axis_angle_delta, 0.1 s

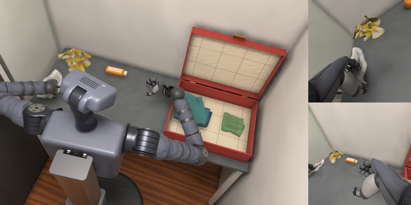R 496 -148 197, -12 72 -69, 99 16 0, 47, tips 15 16 124, 21 78 125, 4 78 125, -12 78 121, -27 80 110. L 449 392 38, -3 10 -99, -91 -41 -1, 51, tips 15 -14 124, 21 -80 125, 4 -80 125, -13 -81 122, -28 -83 109. Base. Camera -425 -290 1484, 55 6 -83, 20 -98 7

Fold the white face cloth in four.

right position: 0.4 3.0 -0.3; rotation: 1.00 0.07 -0.02 2.8; gripper: 4.7; thumb: 0.0 0.0 0.0; index: 0.0 0.0 0.0; middle: 0.0 0.0 0.0; little: 0.0 0.0 0.0
left position: -0.1 0.1 -1.2; rotation: 0.19 -0.96 -0.21 0.1; gripper: 5.2; thumb: 0.0 0.0 0.0; index: 0.0 0.0 0.0; middle: 0.0 0.0 0.0; ring: 0.0 0.0 0.0; little: 0.0 0.0 0.0
base: 0.0 0.0 0.0
